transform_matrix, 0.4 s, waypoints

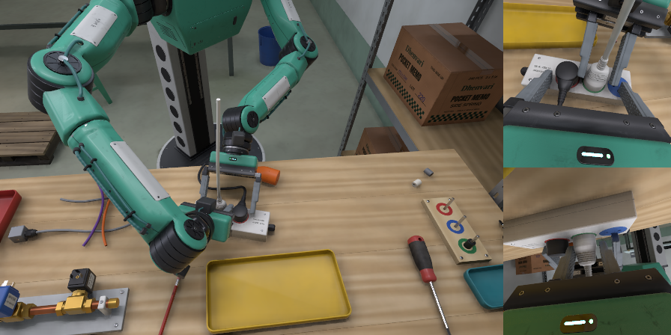R 602 -425 60, -38 70 -60, -88 -48 -2, 39. L 605 -402 48, 48 -69 -54, -82 -57 -1, 110. Camera 931 -661 643, -46 48 -75, 72 70 1
right matrix: 0.301 -0.877 -0.375 0.602 -0.523 -0.480 0.704 -0.425 -0.797 -0.015 -0.603 0.060; gripper: 0.039
left matrix: 0.301 -0.823 0.482 0.605 -0.445 -0.568 -0.692 -0.402 0.843 -0.006 -0.537 0.048; gripper: 0.110

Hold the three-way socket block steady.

right matrix: 0.327 -0.851 -0.412 0.610 -0.504 -0.526 0.685 -0.437 -0.800 -0.016 -0.600 0.065; gripper: 0.040
left matrix: 0.316 -0.822 0.474 0.606 -0.461 -0.570 -0.680 -0.402 0.829 -0.003 -0.559 0.038
